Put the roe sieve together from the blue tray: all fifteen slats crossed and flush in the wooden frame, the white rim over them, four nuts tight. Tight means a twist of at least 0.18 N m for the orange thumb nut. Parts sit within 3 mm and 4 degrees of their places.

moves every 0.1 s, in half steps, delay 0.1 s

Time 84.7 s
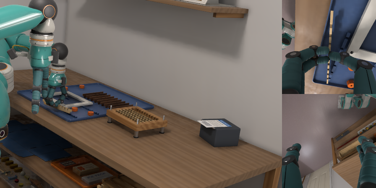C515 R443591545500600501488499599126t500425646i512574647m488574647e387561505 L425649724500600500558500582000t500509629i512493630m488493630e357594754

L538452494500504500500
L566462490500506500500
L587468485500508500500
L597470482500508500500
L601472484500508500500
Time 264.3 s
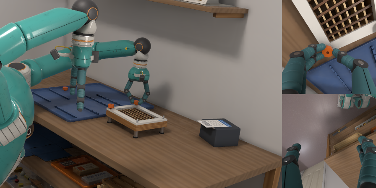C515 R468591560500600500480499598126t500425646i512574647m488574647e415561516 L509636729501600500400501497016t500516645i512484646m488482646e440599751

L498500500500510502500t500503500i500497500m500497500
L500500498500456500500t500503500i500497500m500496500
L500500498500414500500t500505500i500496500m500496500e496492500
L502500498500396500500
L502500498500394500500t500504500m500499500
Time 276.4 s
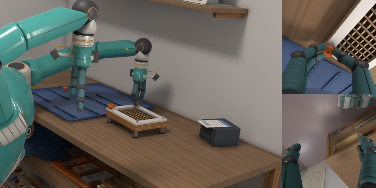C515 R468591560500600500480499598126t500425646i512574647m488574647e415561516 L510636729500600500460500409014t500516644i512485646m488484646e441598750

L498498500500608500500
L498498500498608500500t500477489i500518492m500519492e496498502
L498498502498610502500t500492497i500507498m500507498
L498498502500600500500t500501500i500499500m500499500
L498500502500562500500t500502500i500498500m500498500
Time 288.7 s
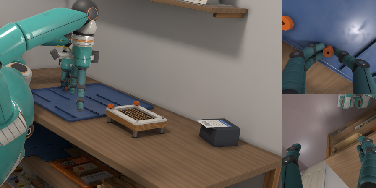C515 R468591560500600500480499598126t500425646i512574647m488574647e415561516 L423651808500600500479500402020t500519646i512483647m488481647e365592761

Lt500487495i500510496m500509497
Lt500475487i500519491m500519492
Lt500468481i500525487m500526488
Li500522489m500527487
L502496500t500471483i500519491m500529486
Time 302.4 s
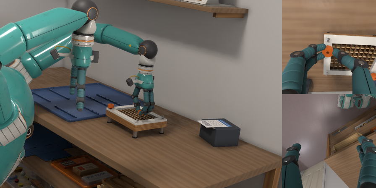C515 R468591560500600500480499598126t500425646i512574647m488574647e415561516 L514630677500600500439500580014t500516644i512485646m488484646e451568718

L481510485
L487512491500498500500
L496516494t500472485m500527487
L500516498
L500516500
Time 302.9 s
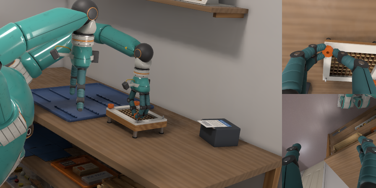C515 R468591560500600500480499598126t500425646i512574647m488574647e415561516 L510633674500600500438500578014t500516644i512485646m488484646e451568718

L498516500
hold
L500514502
hold
hold
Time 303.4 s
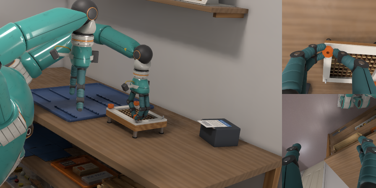C515 R468591560500600500480499598126t500425646i512574647m488574647e415561516 L510634674501600500438501578014t500516644i512485646m488484646e451568719

L500500502
L502490502
L506482506
L511478509
L517484513
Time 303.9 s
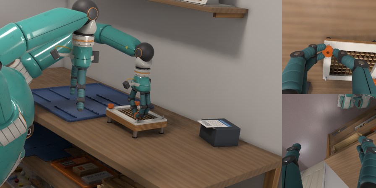C515 R468591560500600500480499598126t500425646i512574647m488574647e415561516 L511632675500600500438500578014t500516644i512485646m488484646e451568718

L519492515
L513498511
hold
hold
hold
L489502491
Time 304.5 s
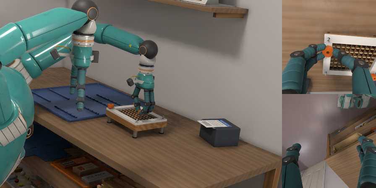C515 R468591560500600500480499598126t500425646i512574647m488574647e415561516 L514630677500600500438500578014t500516644i512485646m488484646e452568718

L479506483
L481510485
L487512491
L494516494
L498516498
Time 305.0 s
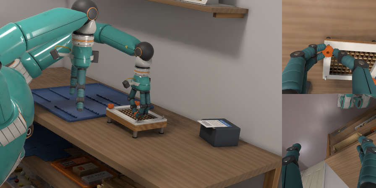C515 R468591560500600500480499598126t500425646i512574647m488574647e415561516 L510632674500600500438500578014t500516644i512485646m488484646e451568719

L500518500
L500516500
L500514502
hold
hold
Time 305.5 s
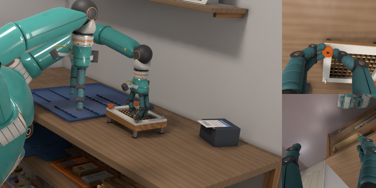C515 R468591560500600500480499598126t500425646i512574647m488574647e415561516 L510634674501600500438501578014t500516644i512485645m488484646e451568719

L500500502
L502490502
L508482506
L513478509
L517484513
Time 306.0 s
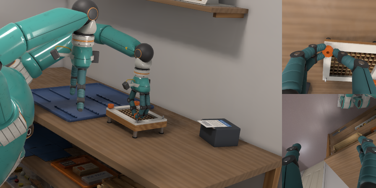C515 R468591560499600500480499598126t500425646i512574647m488574647e415561516 L511632674500600500438500578014t500516644i512485646m488484646e451568719

L517492515
L511498509
hold
L500500500
hold
L500500498
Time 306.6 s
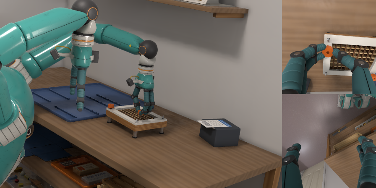C515 R468591560500600500480499598126t500425646i512574647m488574647e415561516 L514630677500600500438500578014t500516644i512485646m488484646e452569718

L489502491
L481506483500502500500
L483510487e494490500
L487512491
L494514494
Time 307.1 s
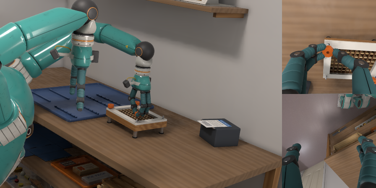C515 R468591560500600500480499598126t500425646i512574647m488574647e415561516 L511632674500600500439500579014t500516644i512485646m488484646e451567718

L498518500
L500518502
L500514500
L500514500
hold
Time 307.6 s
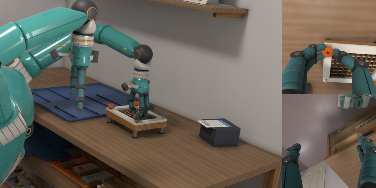C515 R468591560500600500480499598126t500425646i512574647m488574647e415561516 L510634674501600500438500579014t500516644i512485645m488484646e451568719

hold
L502500500
L502490502
L506482506
L513478509
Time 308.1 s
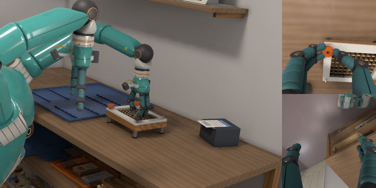C515 R468591560499600500480499598126t500425646i512574647m488574647e415561516 L511633674500600500438500579014t500516644i512485646m488484646e451568719

L517484513
L519492515
hold
hold
L500500500
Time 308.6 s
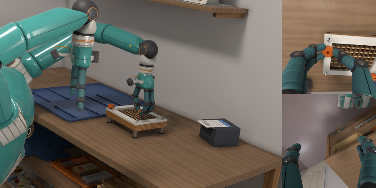C515 R468591560500600500480499598126t500425646i512574647m488574647e415561516 L514630677500600500439500579014t500516644i512485646m488484646e452568718

hold
L500500500
L489504491
L479506483
L481508485
L487512491500498500500
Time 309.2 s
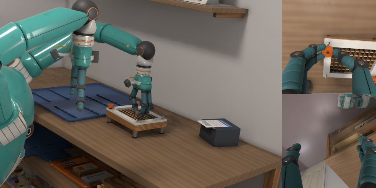C515 R468591560500600500480499598126t500425646i512574647m488574647e415561516 L511631675500600500439500579014t500516644i512485646m488484646e451567718

L494516496
L498516498
L500518500
L500516500
hold
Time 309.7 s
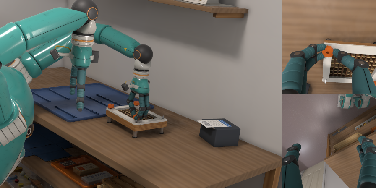C515 R468591560500600500480499598126t500425646i512574647m488574647e415561516 L510634674501600500438500578014t500516644i512485645m488484646e451568719

L502514502
hold
hold
L502502502
L502490502
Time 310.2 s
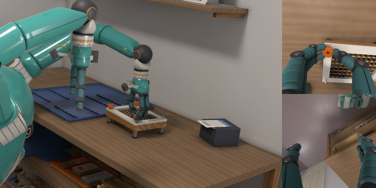C515 R468591560500600500480499598126t500425646i512574647m488574647e415561516 L510634674501600500438500578014t500516644i512485645m488484646e451568719

L506482506
L513478509
L517484513
L519492515
hold
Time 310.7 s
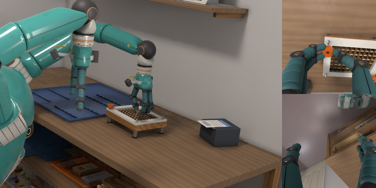C515 R468591560500600500480499598126t500425646i512574647m488574647e415561516 L513630676500600500438500578014t500516644i512485645m488484646e451568718

L504500504
L500500500
hold
L498500498
L489504491
L481506485
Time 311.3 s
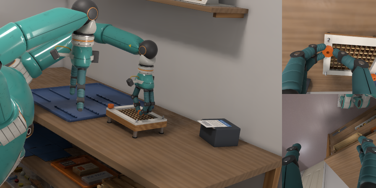C515 R468591560500600500480499598126t500425646i512574647m488574647e415561516 L514630677500600500438500578014t500516644i512485645m488484646e452568718

L481508485
L487512491
L494516496
L498518500
L500516500m500527486
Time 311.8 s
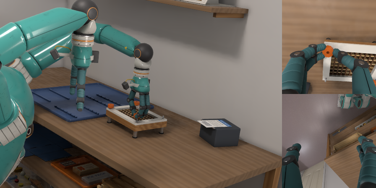C515 R468591560500600500480499598126t500425646i512574647m488574647e415561516 L510633674500600500438500578014t500516644i512485645m488484646e451568719

L500514500
L500514500
hold
hold
L502500500500502502500
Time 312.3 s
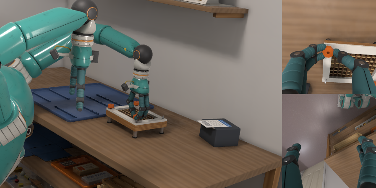C515 R468591560500600500480499598126t500425646i512574647m488574647e415561516 L510634674501600500438500578014t500516644i512486645m488485645e451568719

L502490502
L506482506
L513478509
L517484513
L517492515
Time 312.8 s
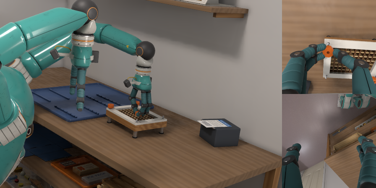C515 R468591560500600500480499598126t500425646i512574647m488574647e415561516 L512631675500600500438500579014t500516644i512486645m488485645e451568719

L513496509
hold
hold
hold
L489504491
L481510483500498500500
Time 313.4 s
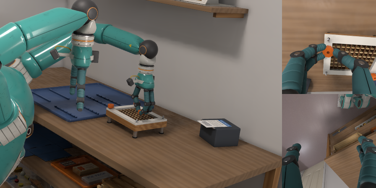C515 R468591560500600500480499598126t500425646i512574647m488574647e415561516 L514630677500600500439500579014t500516644i512486645m488485645e452569718

L483512485
L490512493
L496514496
L500516498
L500516500e500500498
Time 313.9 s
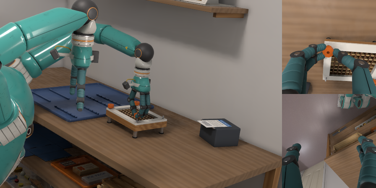C515 R468591560500600500480499598126t500425646i512574647m488574647e415561516 L511633674500600500438500578014t500516644i512486645m488485645e451568719

L498516500
hold
L500504500
hold
L500500500
L500500500500508500500
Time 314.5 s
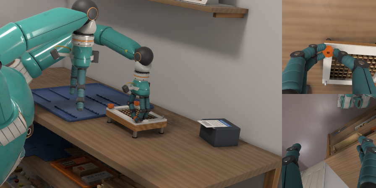C515 R468591560500600500480499598126t500425646i512574647m488574647e415561516 L511636674500600500438500578014t500516644i512486645m488485645e451568719

L500500500500546500500
L502500502500588500500
L502500502500606500500
L502500500500610500500
L504500500500608500500
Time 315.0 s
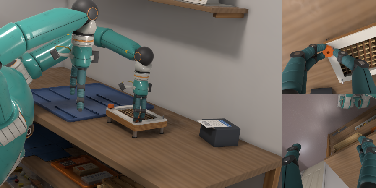C515 R468591560500600500480499598126t500425646i512574647m488574647e415561516 L511636674500600500488500599014t500516644i512486645m488485645e453572721

L504500500500610500500e506516506
L504500500500610500500
L502500498500610500500
L502500498500608500500
L502500498500608500500e506514504
